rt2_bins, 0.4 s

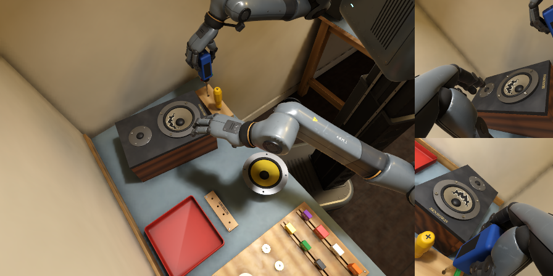R 499 -228 257, 0 0 -100, 95 32 0, 36, tips 16 21 123, 26 73 125, 6 74 125, -14 65 121. L 516 77 277, 27 -22 -94, -76 55 -35, 96, tips 17 13 122, 29 -106 123, 6 -107 125, -18 -107 121. Base. Camera 558 442 928, -2 -48 -87, -98 19 -9

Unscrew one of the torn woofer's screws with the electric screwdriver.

0 155 152 189 128 128 102 198 128 128 128 128 128 128 128 128 128 128 128 128 128 128 128 128 128 128 0 128 128 128 128 128 128 128 128 128 128 128 128 128 128 128
